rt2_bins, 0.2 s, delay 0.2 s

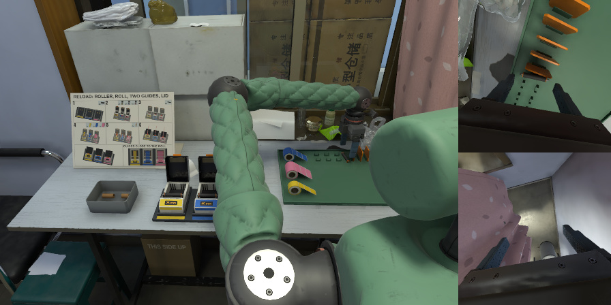R 755 -520 277, 0 0 -100, 0 -100 0, 110. L 813 -105 55, 1 0 -100, -99 -15 -1, 79. Base. Camera -219 263 726, 83 8 -56, 6 -100 -4

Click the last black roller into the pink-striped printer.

0 128 128 128 128 128 128 0 128 130 118 128 128 126 72 128 128 128
